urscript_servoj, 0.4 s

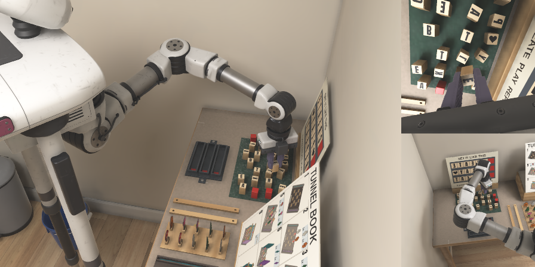R joints -16 102 97 96 81 80 37, 702 -286 84, 3 -2 -100, 90 -43 4, 19. Torso joints 621. Base. Camera -41 -838 966, 48 59 -65, 78 -63 0
servoj([-0.2760, 1.7756, 1.6919, 1.6730, 1.4059, 1.4037, 0.6417])
rq_move(211)
set_torso([0.621])
set_base([0.000, 0.000, 0.0000])

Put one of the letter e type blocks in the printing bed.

servoj([-0.4387, 1.8479, 1.7170, 1.8119, 1.3518, 1.3686, -0.1575])
rq_move(225)
